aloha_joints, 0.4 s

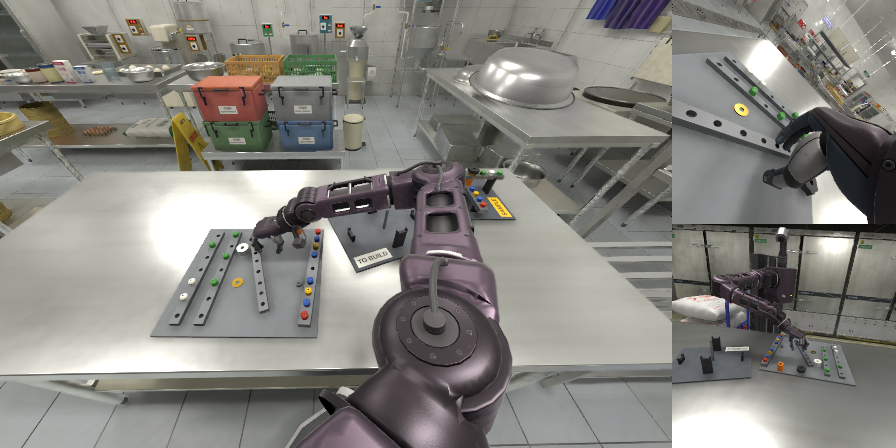R joints 73 77 -91 109 78 -26 0, 491 -264 59, 18 8 -98, 81 56 19, 35, tips 13 10 105, 20 58 106, 5 58 105, -9 34 56, -18 32 51. Torso joints 611. Base. Head -52 44. Camera 101 -68 536, 44 -56 -70, -79 -61 0
[1.267, 1.336, -1.590, 1.901, 1.354, -0.462, 0.006, 0.43, 0.013, 0.010, 0.105, 0.020, 0.058, 0.106, 0.005, 0.058, 0.105, -0.009, 0.034, 0.056, -0.018, 0.032, 0.051, 0.611, 0.000, 0.000, 0.000, -0.909, 0.770]

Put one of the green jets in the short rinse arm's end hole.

[1.310, 1.069, -1.562, 1.758, 1.571, -0.642, -0.271, 0.17, 0.013, 0.023, 0.104, 0.020, 0.055, 0.104, 0.005, 0.055, 0.104, -0.009, 0.034, 0.055, -0.018, 0.032, 0.049, 0.611, 0.000, 0.000, 0.000, -0.909, 0.770]
